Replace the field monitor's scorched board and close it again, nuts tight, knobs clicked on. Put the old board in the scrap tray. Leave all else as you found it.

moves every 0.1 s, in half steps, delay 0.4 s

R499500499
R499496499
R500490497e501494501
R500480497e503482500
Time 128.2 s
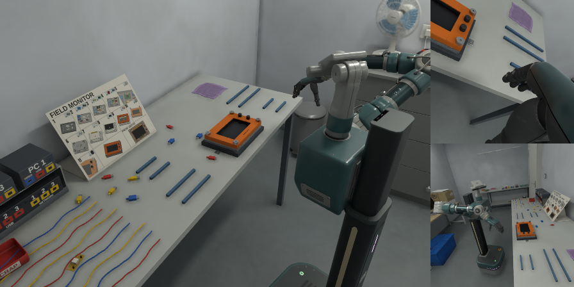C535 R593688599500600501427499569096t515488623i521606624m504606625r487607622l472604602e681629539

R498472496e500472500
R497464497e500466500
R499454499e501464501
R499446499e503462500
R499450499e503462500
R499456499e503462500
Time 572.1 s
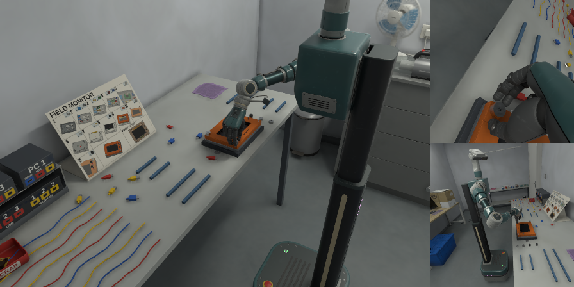C535 R515716561499600501474501403025t515527625i524567626m507567625r490540566l479539559e592655616

R498498496501444499500i500493500m500494500
Rt500505499i499496499m500498499
Rt501512496i498493497m499497498r500501498l500500498
Rt501519493i498491495m499494496r500500497
R501498499500516500500t502518494i498490496r500500497l501500497e512496508
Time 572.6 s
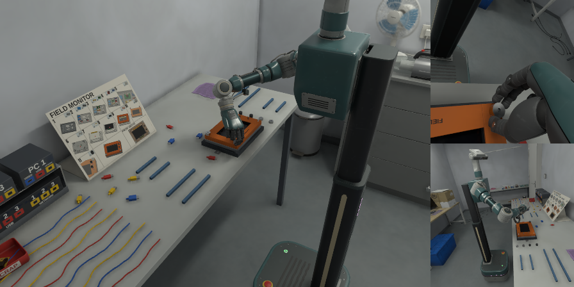C535 R514715560498600499554500416016t516530625i524562626m507561626r490540566l479539560e571655611

R504498498500558500500t502518494i498488496m500492497r500500497
R504498498500596500500r500500497l501501497
R504498498500612500500t504517495r500500497
R504500498500614500500r500500497l500500498e598496523
R501500499500614500500t508517495i498490497r500501497l500500498
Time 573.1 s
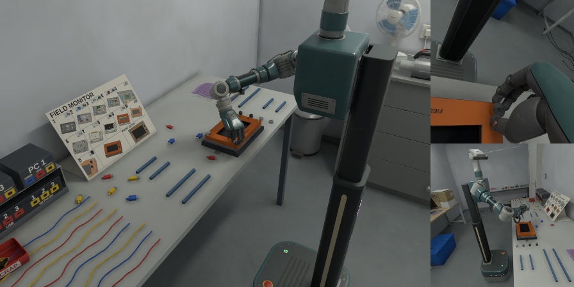C535 R515715561499600500548500412013t514533624i524561625m506560625r490540563l479539557e575655612

R500498497499612501500e597526487
R501498496500608503500t510518494i498492497m499489495r500501498l500501498e600564451
R503498497501606501500e588574435
R500500500501610501500
R497498500501602501500t508517494i499494498m499486494r499501499l500501499
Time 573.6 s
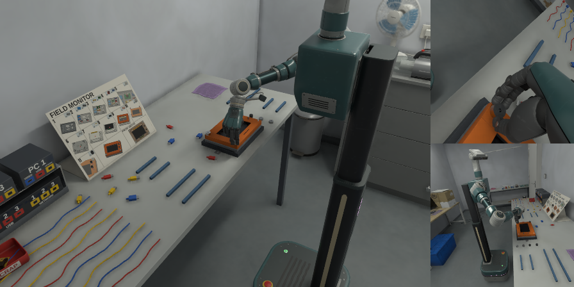C535 R515716561500600500444500417013t511532624i524559625m506562626r490540558l479540553e600657616

R497498506501566501500t503514495
Rt500513495i499498499m499484493r500502499l500501499
Rt497508498m499484493
Rt496507498
Rt497505498i500499500m500488495
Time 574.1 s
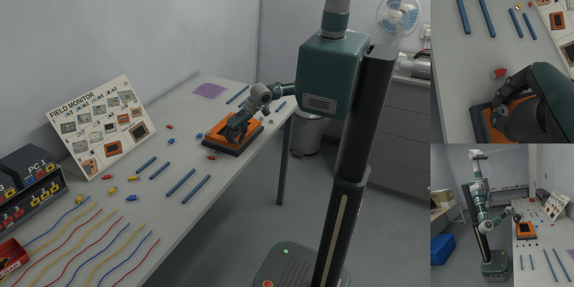C535 R516716560500600500401500484004t520539622i523553624m506564626r490541556l478541551e615674598

Rt499502499m500497499
Rt500500499i500501500m500501500
Rt500499500i500502500m499501500
Rt500498500i500502500m500501500r500499500
Rt499497500i500502500m500501499
Rt498492501i500509501m500504499r500499502l500499501
